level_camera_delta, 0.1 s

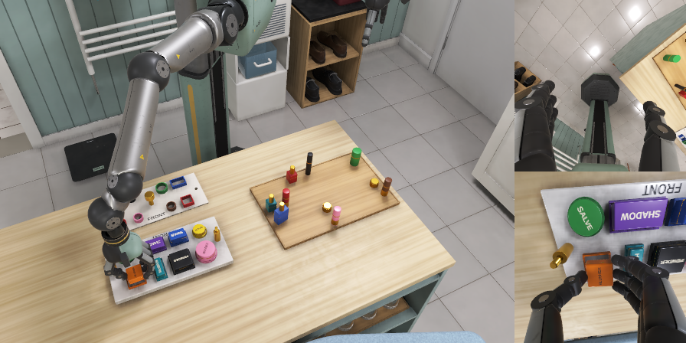R -309 1062 603, 8 100 -4, 92 -6 39, 35, tips 0 -27 144, 23 25 146, 0 25 146, -23 25 146. L 364 807 1326, 0 100 0, -37 0 -93, 126, tips 0 76 145, 23 -74 147, 0 -74 147, -23 -74 147. Base. Camera 1122, 0 75 66, 100 0 0

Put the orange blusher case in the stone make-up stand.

R499501501500499500485t500512496i500495499m500492498r500493498 L500500500 B500500500
